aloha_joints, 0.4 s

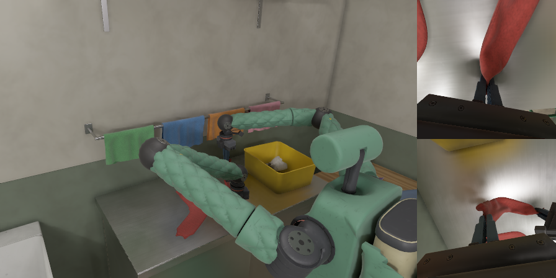R joints 109 39 -103 100 101 -90 156, 806 -166 185, -1 -7 -100, -99 13 0, 4. L joints 112 19 -120 119 97 -61 68, 606 -55 14, 0 -1 -100, -43 -90 0, 6. Torso joints 641. Base. Camera -270 881 948, 70 -59 -40, -64 -77 3
[1.962, 0.332, -2.094, 2.083, 1.699, -1.057, 1.186, 0.05, 1.906, 0.689, -1.796, 1.753, 1.769, -1.572, 2.727, 0.03, 0.641, 0.000, 0.000, 0.000]

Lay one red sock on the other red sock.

[1.968, 0.334, -2.096, 2.109, 1.697, -1.054, 1.207, 0.06, 1.908, 0.701, -1.794, 1.779, 1.768, -1.573, 2.741, 0.06, 0.641, 0.000, 0.000, 0.000]
